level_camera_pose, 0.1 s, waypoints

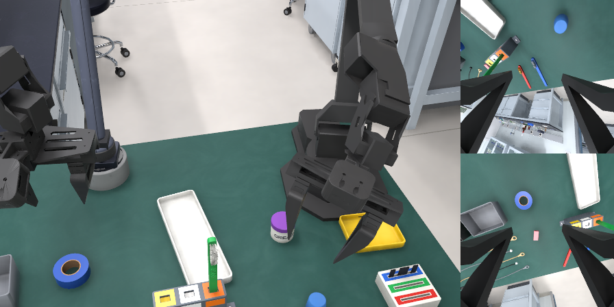R -232 463 450, 6 100 3, 100 -7 2, 66. L 117 508 410, -36 88 -32, 88 20 -44, 66. Camera 679, 0 65 76, 100 0 0
R442616363506600503600493502066 L529627353464588468588520456066

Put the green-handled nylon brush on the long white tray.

R442616363506600504600494501066 L523631353450578462578522441066
